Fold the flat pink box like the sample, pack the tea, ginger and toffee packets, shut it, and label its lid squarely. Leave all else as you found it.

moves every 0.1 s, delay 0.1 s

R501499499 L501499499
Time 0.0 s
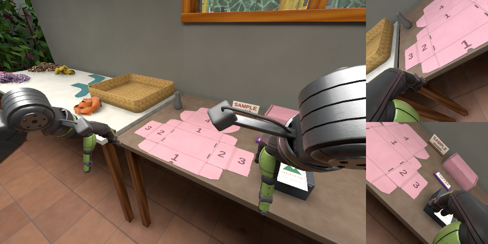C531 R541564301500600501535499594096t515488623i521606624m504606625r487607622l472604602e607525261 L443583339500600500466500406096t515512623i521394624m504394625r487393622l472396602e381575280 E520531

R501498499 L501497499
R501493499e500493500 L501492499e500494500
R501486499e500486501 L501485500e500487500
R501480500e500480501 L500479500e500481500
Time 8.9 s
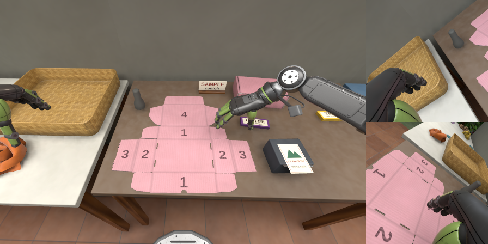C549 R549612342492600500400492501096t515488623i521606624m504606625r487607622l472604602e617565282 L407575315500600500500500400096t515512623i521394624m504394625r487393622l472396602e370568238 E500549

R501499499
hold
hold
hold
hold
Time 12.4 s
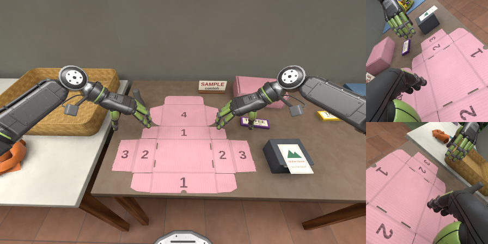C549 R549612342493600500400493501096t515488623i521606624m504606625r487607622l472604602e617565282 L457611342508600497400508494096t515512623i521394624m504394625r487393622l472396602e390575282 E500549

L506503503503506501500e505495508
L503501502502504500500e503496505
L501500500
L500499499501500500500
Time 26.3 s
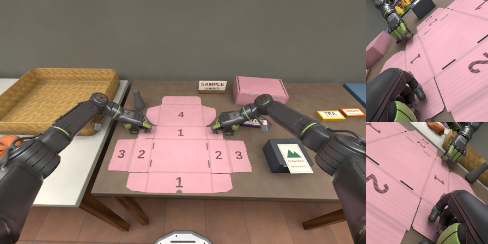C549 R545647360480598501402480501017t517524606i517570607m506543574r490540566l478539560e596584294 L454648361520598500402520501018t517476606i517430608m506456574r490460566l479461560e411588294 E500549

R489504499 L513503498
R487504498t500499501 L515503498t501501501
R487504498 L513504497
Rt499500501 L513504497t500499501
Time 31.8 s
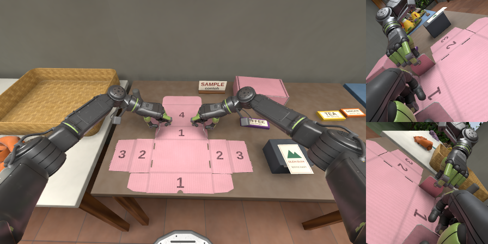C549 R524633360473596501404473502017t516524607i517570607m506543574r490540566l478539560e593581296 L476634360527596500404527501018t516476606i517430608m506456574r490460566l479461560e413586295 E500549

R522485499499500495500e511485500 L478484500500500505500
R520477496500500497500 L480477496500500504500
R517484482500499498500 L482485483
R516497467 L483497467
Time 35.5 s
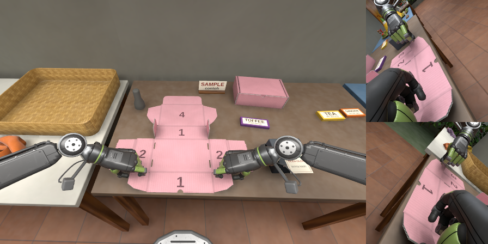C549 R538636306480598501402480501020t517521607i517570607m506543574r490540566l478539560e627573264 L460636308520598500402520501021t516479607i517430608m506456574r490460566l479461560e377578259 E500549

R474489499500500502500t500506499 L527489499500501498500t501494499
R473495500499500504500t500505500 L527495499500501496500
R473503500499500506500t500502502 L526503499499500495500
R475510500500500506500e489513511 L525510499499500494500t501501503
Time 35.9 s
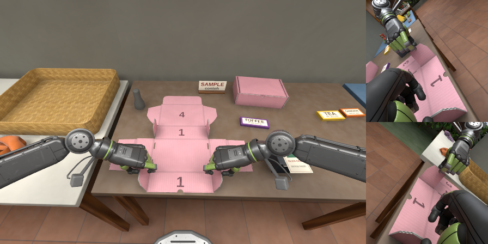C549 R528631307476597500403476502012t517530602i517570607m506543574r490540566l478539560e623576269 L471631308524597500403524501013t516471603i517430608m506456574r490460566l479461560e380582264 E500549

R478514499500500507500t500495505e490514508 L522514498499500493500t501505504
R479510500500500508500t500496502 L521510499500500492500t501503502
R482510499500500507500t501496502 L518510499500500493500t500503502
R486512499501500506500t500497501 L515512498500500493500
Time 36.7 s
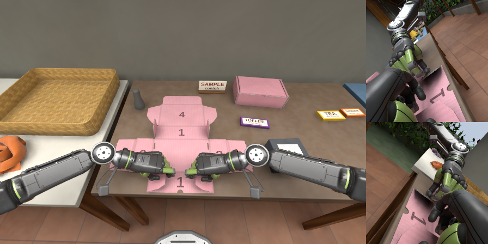C549 R513642306458591500409458501018t517524607i517570607m506543574r490540566l478539560e616589270 L486643307542591500409542501018t517476607i517430608m506456574r490460566l479461560e388595264 E500549

R499508499 L501508500500500498500
R499508499 L501508499
R499508500500500501500
Lt499501500
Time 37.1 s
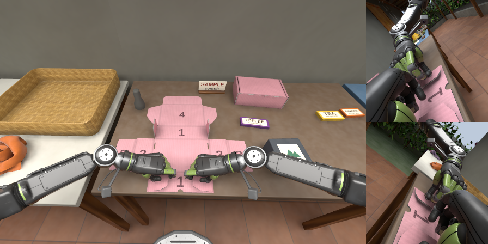C549 R513644307458591501409458501018t516523607i517570607m506543574r490540566l478539560e615590271 L486644308543590500410543501018t517476607i517430608m506456574r490460566l479461560e389596265 E500549

hold
hold
R498507499499500502500
hold
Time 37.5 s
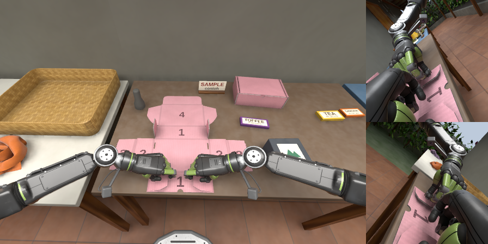C549 R513644307458591501409458501018t517524607i517570607m506543574r490540566l478539560e615590271 L486644308542591500409542501018t517476606i517430608m506456574r490460566l479461560e388596265 E500549

Rt501499500
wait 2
R501499499499500500500 L499499500499501500500
R504491499499500498500 L496491500499501502500t500501501
R507482500500500497500 L492482501500500503500e491484504
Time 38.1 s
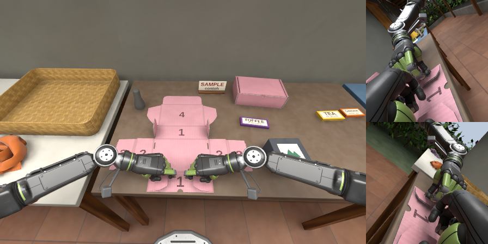C549 R513643307460592501408460501018t517524606i517570607m506543574r490540566l478539560e616588271 L485643307540591499409540501018t516477606i517430608m506456574r490460566l479461560e388594265 E500549

R511479499500500494500 L488479499501500506500
R516481498500500492500e510476503 L484481498500500508500
R520484498500500492500t499501500e511477499 L480484499500500508500t500499500
R523488499500499493500e510482495 L477489500500500507500
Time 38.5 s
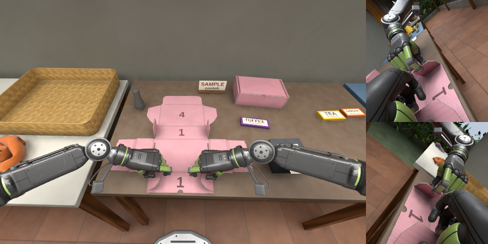C549 R519635306469595501405469502019t518523607i517570607m506543574r490540566l478539560e621578271 L479636307531595499405531501019t517477607i517430608m506456574r490460566l479461560e383585265 E500549

R523491499500499493500 L477491500500500507500
R522485499500500494500 L478484499500500506500
R521478500500500496500 L479478501500501504500
R526485508 L474486509
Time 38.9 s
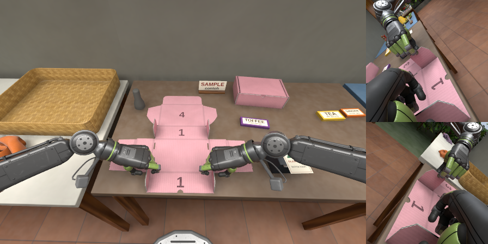C549 R530630306478598501403478501018t517524607i517570607m506543574r490540566l478539560e625571267 L469630307522597500403522501018t517476607i517430608m506456574r490460566l479461560e378578262 E500549

R533497517 L468498517500500501500
R536504521499500499500 L465504521
R536506522 L465506523
R534513524 L466513525500500501500
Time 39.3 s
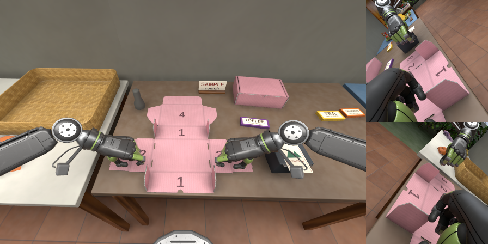C549 R544628314479598500402479501018t517524607i517570607m506543574r490540566l478539560e628570263 L455629315521598500402521501018t517476607i517430608m506456574r490460566l479461560e377576260 E500549

R533521526 L467521527
R533524527e494507509 L468525528
R532524527 L469524528
R529523525 L472523526
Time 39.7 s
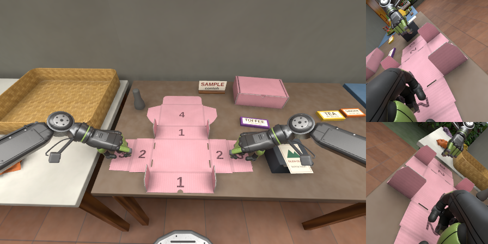C549 R560638327479598500402479501018t517524607i517570607m506543574r490540566l478539560e625573266 L439639329521598500402521501018t517476607i517430608m506456574r490460566l479461560e381581265 E500549

R525523520 L476522521500500501500
R515520512 L486520512
R505517503501500499500 L495517503e506505507
R500510499 L499510498
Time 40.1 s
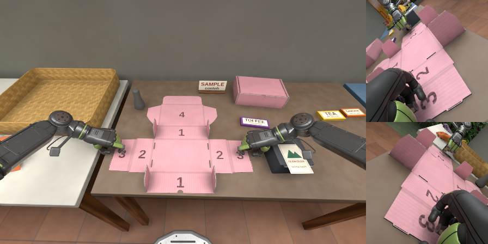C549 R567647332479598500402479501018t517524607i517570607m506543574r490540566l478539560e622578269 L432647334521598499402521501018t517476607i517430608m506456574r490460566l479461560e385585269 E500549

hold
L500505499
Rt501499501 Lt502502501
R499504499 L501505499
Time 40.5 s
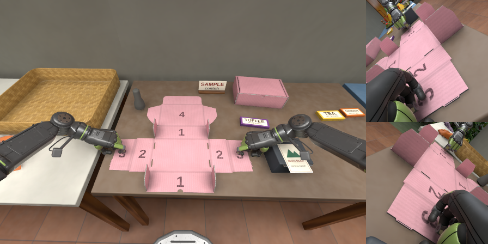C549 R567647334480598501402480501017t516525606i517570607m506543574r490540566l478539560e621578271 L432648335520598500402520501017t516475606i517430608m506456574r490460566l479461560e385585271 E500549

R496504499t501498501 L505504498
R492503499 L508504497
R490503498 L510504497t501502501
R490503498 L510504498
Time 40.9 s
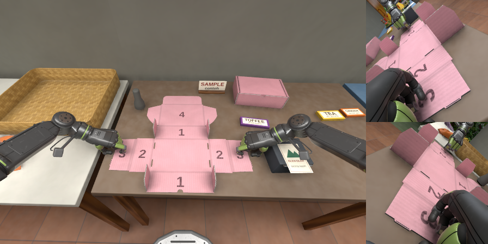C549 R566647334481598501402481501018t517523606i517570607m506543574r490540566l478539560e621578271 L433647335520598500402520501018t517476606i517430608m506456574r490460566l479461560e385585270 E500549

R493504498t500499502 L507504498
R496503498 L504503498
R497501498t500500502 L503501497t501500502
R498498498 L502498498
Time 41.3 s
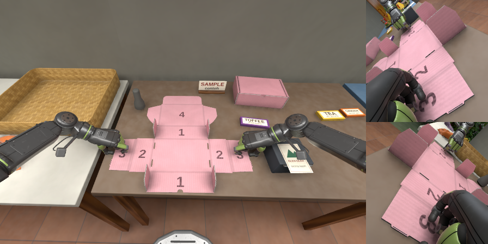C549 R565647334481598501402481501019t517523606i517570607m506543574r490540566l478539560e621578271 L435647335520598500402520501020t517478606i517430608m506456574r490460566l479461560e385585270 E500549

R498496498 L502496498t501499501
R498493498t500501500 L502494498t501498500
R499490498 L501491498
R499489499t500503499 L501488498t500497499
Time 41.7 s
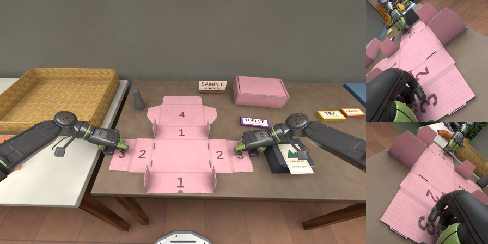C549 R564645333480598500402480501020t517521608i517570607m506543574r490540566l478539560e622577269 L435646334520598499402520501021t518479608i517430608m506456574r490460566l479461560e384584269 E500549

R497488499 L503487498t500496499
R495487499t500504498 L505487499t499496499
R493486499 L508486499
R490485499t500505498e500493504 L510485499t499495498
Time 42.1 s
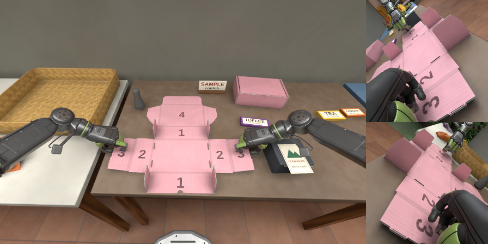C549 R564640333480598500402480502021t517521608i517570607m506543574r490540566l478539560e623575269 L436641334520598500402520501021t517479608i517430608m506456574r490460566l479461560e383582269 E500549

R486485499t500506498 L514485499t499494497
R484486499 L516486499t500493497
R483488499t499507498 L517489499
R482491500 L517492499t500493499
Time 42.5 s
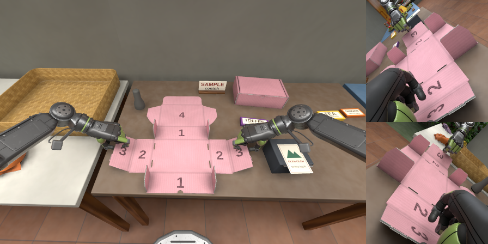C549 R559634333480598501402480502020t517522606i517570607m506543574r490540566l478539560e623573271 L440634335520598500402520501020t517478605i517430608m506456574r490460566l479461560e383581270 E500549

R485495500 L515495499t500494499
R488498500t500505500 L511498499
R493500499 L507500499t500497501
R496501499
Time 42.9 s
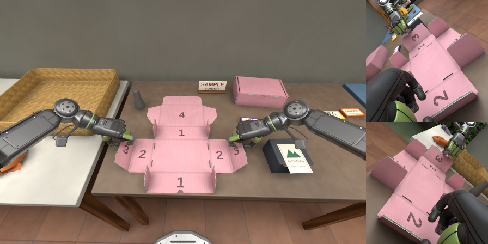C549 R554631333480598500402480502015t517527603i517570607m506543574r490540566l478539560e622573272 L445632335520598500402520501014t517473603i517430608m506456574r490460566l479461560e384581271 E500549

Rt499500502 Lt500500503
Rt499499503 Lt500502504
Rt499498504 Lt500503505
Rt500498505 Lt500503504
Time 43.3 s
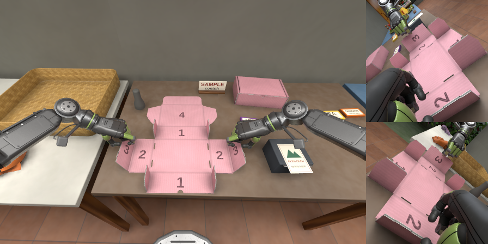C549 R554631333480598500402480501015t517527604i517570607m506543574r490540566l478539560e622573272 L445631335521598500402521501015t517473604i517430608m506456574r490460566l479461560e384581271 E500549

Rt500497505 Lt500503504
Lt500503504
Rt500497504 Lt500503504
Lt500503503
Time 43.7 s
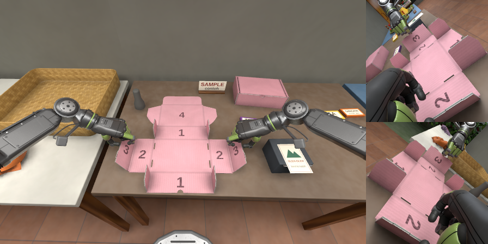C549 R554631334480598501402480502017t517524606i517570607m506543574r490540566l478539560e622573272 L445631335521598500402521501018t517476606i517430608m506456574r490460566l479461560e383580272 E500549

R499506500 L500506499
R509512499 L491512499
R519518498t499500502 L481519499
R523524498 L478524499t500500502
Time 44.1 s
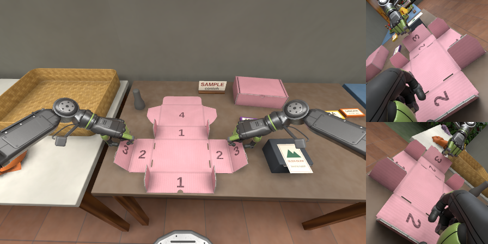C549 R558633333480598501402480502020t517521608i517570607m506543574r490540566l478539560e623573271 L442633335520598500402520501020t517478608i517430608m506456574r490460566l479461560e383581270 E500549

R521525499t500503500 L480526499t500498501e500504496
R515524499t500504499 L485524498t500497499
R507520498t500502498e497506501 L492520498
R496512498e496503504 L504513498t500499498
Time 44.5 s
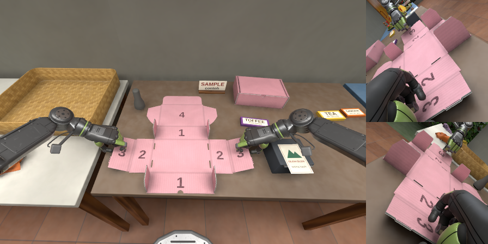C549 R565643332479598500402479501018t517524608i517570607m506543574r490540566l478539560e622577269 L434643334521598499402521501019t517477608i517430608m506456574r490460566l479461560e384583269 E500549

R487502499t500500498 L513503499
R482484499 L518484499
R480466499 L520465499
R476457500 L524457499
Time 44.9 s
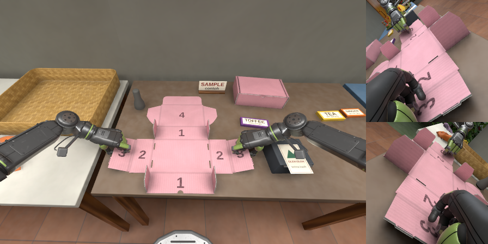C549 R559641332480598500402480501018t516524606i517570607m506543574r490540566l478539560e622575270 L440641334521598499402521501019t517477607i517430608m506456574r490460566l479461560e384582269 E500549

R471459499 L529458499
R469465499500500501500e497489511 L531464499500500499500t500499499
R468471500500500502500 L531471499500500498500
R468476500500500503500t501500500 L532477498500500497500e506497511
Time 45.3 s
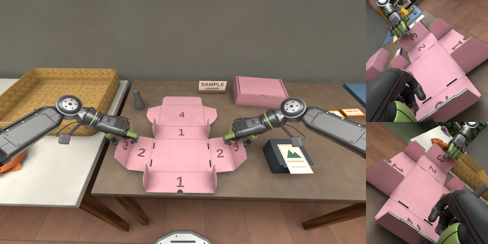C549 R547624333479598501402479501018t517524606i517570607m506543574r490540566l478539560e621570275 L453625334521598499402521501019t517477607i517430608m506456574r490460566l479461560e384579273 E500549

R468480499500500503500 L533480498500500497500e507497512
R469486499 L532485498
R470491499 L529490499
R481495499 L518495499t501499499
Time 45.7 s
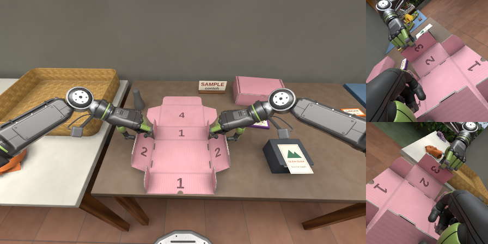C549 R531617333476597500403476501018t518523606i517570607m506543574r490540566l478539560e617570280 L468617334524597499403524501019t517477606i517430608m506456574r490460566l479461560e388579279 E500549

L507498499
Rt499500500
Lt500499500
R500499499
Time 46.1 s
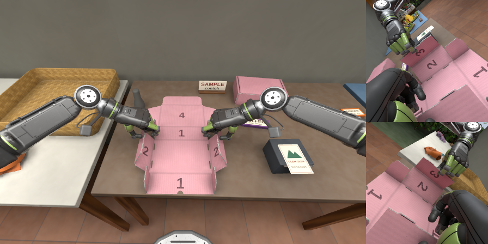C549 R530616333476597500403476501018t517523606i517570607m506543574r490540566l478539560e616570281 L470617334524597499403524501018t517476606i517430608m506456574r490460566l479461560e389579279 E500549

Rt500501500
Lt500500501
hold
hold
R500499500
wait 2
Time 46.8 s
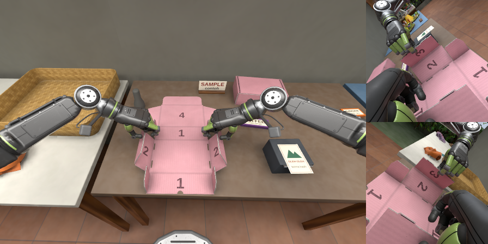C549 R530616333476597500403476501018t517523606i517570607m506543574r490540566l478539560e616570281 L470617334524597499403524501018t517476606i517430608m506456574r490460566l479461560e389579279 E500549

Rt499501500
L500499499t499500500
R508501499 L491501499
R526504499 L473504499
R540507499 L460507500
R544510498500500499500t500501500e513497483 L457511500500500501500
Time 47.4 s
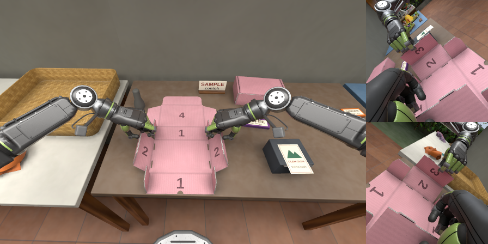C549 R537618333476597500403476501018t516524606i517570607m506543574r490540566l478539560e620570276 L462618334524597499403524501018t516476606i517430608m506456574r490460566l479461560e385578275 E500549

R541511499500500498500e511495486 L459511500500500502500
R537507499500500497500t501500500 L462507500500500503500
R528498499 L471498499t501500500
R515486499 L486486499
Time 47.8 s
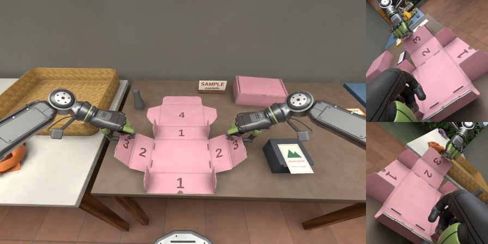C549 R556621333479598500402479502017t517524607i517570607m506543574r490540566l478539560e624568270 L444621334522598500402522501018t516476606i517430608m506456574r490460566l479461560e381576270 E500549

R499481498 L505480498500500501500e498490502
R484483496 L525480494
R476488492500499499500 L539484492500500502500
R475492486500499498500 L548489493500500504500
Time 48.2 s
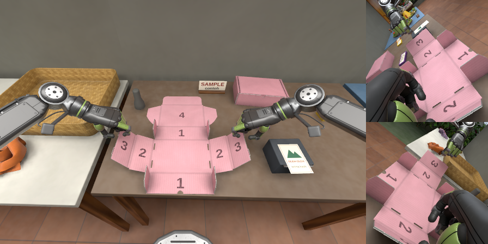C549 R552615332479598500402479501018t517524607i517570607m506543574r490540566l478539560e624566271 L450614333520598499402520501018t517476606i517430608m506456574r490460566l479461560e382574272 E500549

R478494482500500497500 L551494494500500505500
R481496477500500496500 L552496495501500506500
R483499473500500496500 L552497496501500506500e526500531
R483501470500500495500 L553497496501500507500e530498533
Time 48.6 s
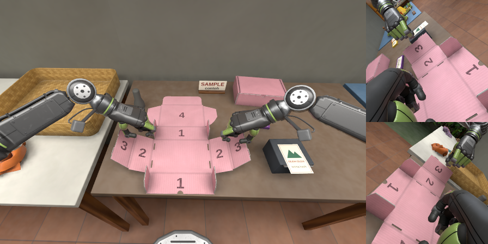C549 R543613323485599500401485501018t517524607i517570607m506543574r490540566l478539560e625565271 L472612331512599500401512501018t517476606i517430608m506456574r490460566l479461560e391575284 E500549

R484503470500500495500 L550500495501500507500e533500531
R485506471500500495500 L545506496500500505500e534502527
R486511472500500495500 L536515497500499504500
R486514473500500495500 L524526497501499503500
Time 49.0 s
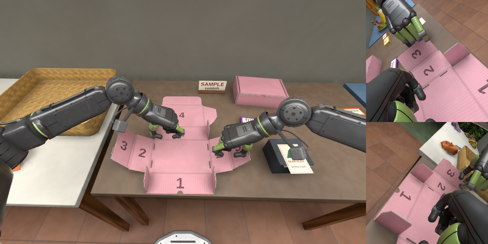C549 R536616311493600500400493501018t517524607i517570607m506543574r490540566l478539560e625565270 L492615330502600499400502501018t517476606i517430608m506456574r490460566l479461560e405576296 E500549

R486517474500500496500 L512536497
R486519475500500496500e495506506 L504545499500500500500
R489516480500500496500e495504507 L500540499
R494508490 L499520499
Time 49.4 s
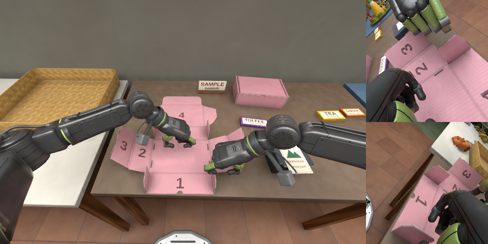C549 R531624301499600500400499501018t517524607i517570607m506543574r490540566l478539560e623567273 L497632329500600499400500501018t517476606i517430608m506456574r490460566l479461560e409584295 E500549

hold
hold
hold
hold
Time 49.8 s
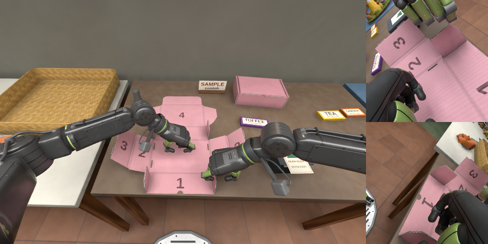C549 R530625299500600500400500501018t517524607i517570607m506543574r490540566l478539560e623567273 L497635329500600500400500501018t517476606i517430608m506456574r490460566l479461560e409585294 E500549

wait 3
L499499499t500500501i500499502m500500501
Lt500505508i499493510m500500510r500500503l500501500
Lt500517516i500480517m499488532r499500521l501503512
Lt500528516i502474514m498459547r497477548l499493536
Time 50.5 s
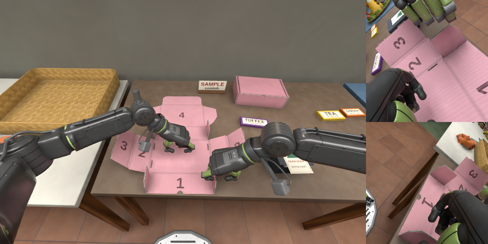C549 R530625299500600500400500501018t517524607i517570607m506543574r490540566l478539560e623567273 L497634329500600500400500501029t517482615i516420619m506456588r490461573l479462563e409585294 E500549

Lt500529508i504475505m498446538r497449551l494462547
Lt499518501i503488500m499455517r498437531l491440531
Lt498509498i503493499m500475502r500462509l494449508
Lm500487500r501482498l498469493
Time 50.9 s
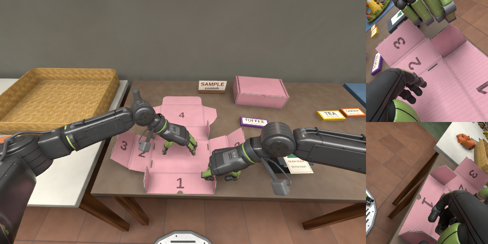C549 R530625299500600500400500501018t517524607i517570607m506543574r490540566l478539560e623567273 L497634329500600500400500501096t516510624i520396625m504401625r487402623l471409608e409585294 E500549

Lm500493500r500491498l501487494
hold
hold
Lr500499500l500499499
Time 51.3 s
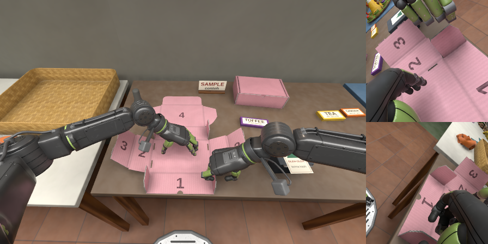C549 R530625299500600500400500501018t517524607i517570607m506543574r490540566l478539560e623567273 L497634329500600500400500501096t515512623i521394624m504394625r487393621l472396602e409585294 E500549

hold
Ll500500501
R500505499 L499506499l500499500
R500515498 L499520498
R499523498 L499527498
R499525498 L499522499
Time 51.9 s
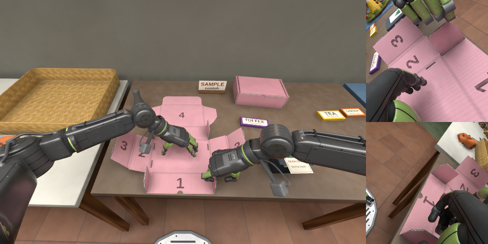C549 R530630299500600500400500501018t517524607i517570607m506543574r490540566l478539560e622570273 L497640329500600499400500501096t515512623i521394624m504394625r487393621l472395602e410588293 E500549

R499519498 L499512499
R500508499 L499505499
hold
Rm500501504
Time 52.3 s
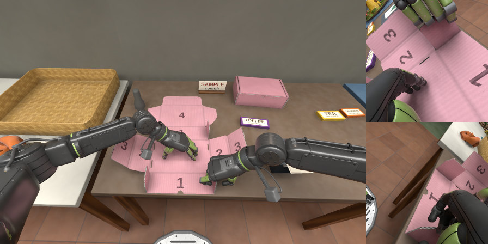C549 R530635300500600501400500501017t517524607i517570607m506543570r490540566l478539560e622572273 L497644330501600500400501501096t515512623i521394624m504394625r487393621l472395602e410589293 E500549

hold
Rt500502500i500498500m500501506 Lm500499501
Rt500505500i500495500m500500505 L499506499
L499508499
